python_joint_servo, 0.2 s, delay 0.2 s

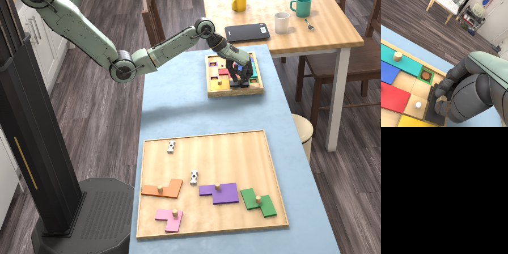R joints -21 26 85 -15 -78 24, 712 200 863, 0 0 -100, 100 -8 0, 6, tips 20 43 148, 31 67 150, 8 69 149, -13 51 67. Torso joints 640. Base. Camera 747 -1364 1848, -13 78 -61, 99 9 -9
arm.servo_j([-0.360, 0.453, 1.488, -0.269, -1.355, 0.421])
arm.gripper.move(0.006)
arm.move_thumb(0.020, 0.043, 0.148)
arm.move_index(0.031, 0.067, 0.150)
arm.move_middle(0.008, 0.069, 0.149)
arm.move_ring(-0.013, 0.051, 0.067)
torso.move(0.640)
base.move(0.000, 0.000, 0.000)

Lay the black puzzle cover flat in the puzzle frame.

arm.servo_j([-0.356, 0.442, 1.495, -0.252, -1.331, 0.405])
arm.gripper.move(0.000)
arm.move_thumb(0.020, 0.050, 0.146)
arm.move_index(0.030, 0.062, 0.149)
arm.move_middle(0.008, 0.065, 0.148)
